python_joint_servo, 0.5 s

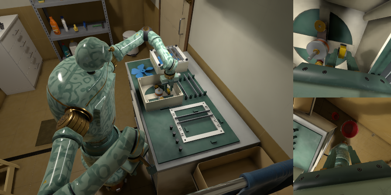R joints 136 77 -100 127 154 -128 121, 390 -340 995, 0 0 -100, -41 -91 0, 38. L joints 125 50 -118 113 123 -88 16, 491 242 868, 0 0 -100, 93 38 0, 28. Torso joints 210. Base. Camera 488 -575 1659, -12 67 -73, 99 14 -4
right.servo_j([2.370, 1.349, -1.745, 2.222, 2.683, -2.236, 2.113])
right.gripper.move(0.038)
left.servo_j([2.176, 0.872, -2.058, 1.965, 2.155, -1.539, 0.285])
left.gripper.move(0.028)
torso.move(0.210)
base.move(0.000, 0.000, 0.000)

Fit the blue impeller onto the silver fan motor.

left.servo_j([2.467, 1.078, -2.130, 2.100, 2.377, -1.746, 0.599])
left.gripper.move(0.054)
